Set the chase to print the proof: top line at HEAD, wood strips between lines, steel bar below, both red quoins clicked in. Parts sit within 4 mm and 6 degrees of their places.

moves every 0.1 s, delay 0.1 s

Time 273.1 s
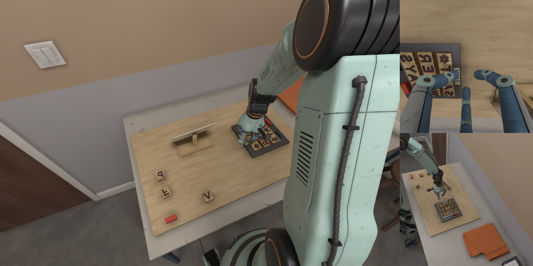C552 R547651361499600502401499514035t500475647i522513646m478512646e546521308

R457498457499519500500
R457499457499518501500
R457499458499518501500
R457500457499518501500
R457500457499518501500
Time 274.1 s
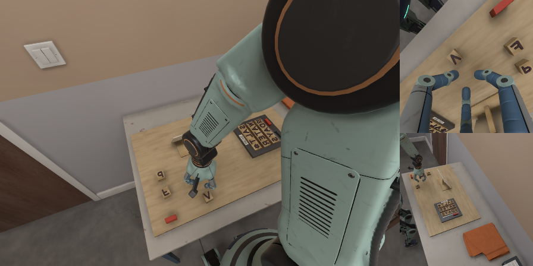C552 R500651315500600502433499575035t500475647i522513646m478512646e529511284

R458503460498517501500
R462504463498516501500
R466505467499514501500
R473506474499511501500
R480507481499509501500
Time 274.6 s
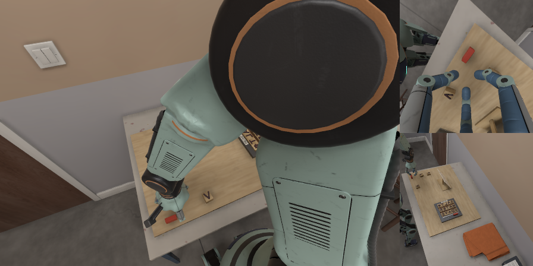C552 R480653294500600501457499590035t500475647i522513646m478512646e519513279

R487509489
R493508495500502500500
R498505499
hold
hold
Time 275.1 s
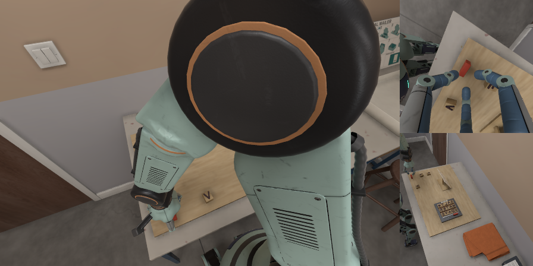C552 R475656290500600500464499593035t500475647i522513646m478512646e512515279

hold
hold
R500506500
R500511500
R500515500499500500500
R500516500t500506500i495497500m505498500
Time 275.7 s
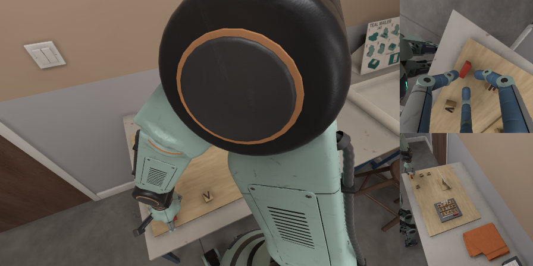C552 R475658290499600500464500593035t500475647i522513646m478512646e510516280

R500515500t500502499i498499499m502499499
R500511500t500505498i494496497m507496497
R499507500t500505500i496498500m504498500
R500504500t500503501i498499501m502499501
Rt500502501i499499502m501500502
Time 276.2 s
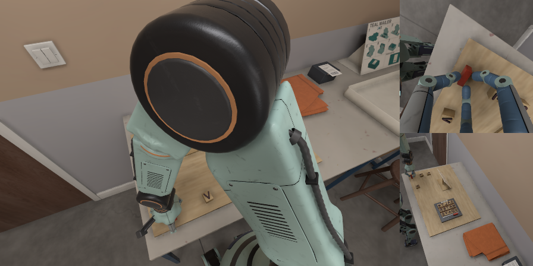C552 R475665290499600499464500593023t500480645i517510645m483510645e504521283

Rt500497501i497498501m503498501
Rt500501500i500499500m500499500
Rt500505498i495497497m505497497
Rt500512496i489494494m510494494
Rt500513495i487492493m513492493
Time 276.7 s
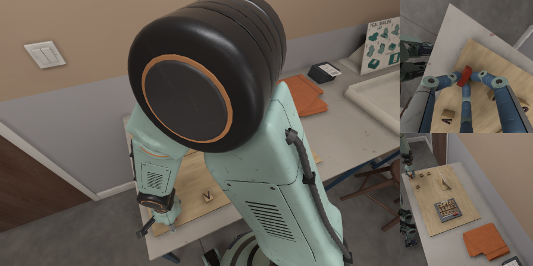C552 R475665290499600500464500593020t500481647i515509646m485509646e504521284

R500499500
R501493501t500511495
R504485503500499500500
R514481510500495500500
R525480519500490500500
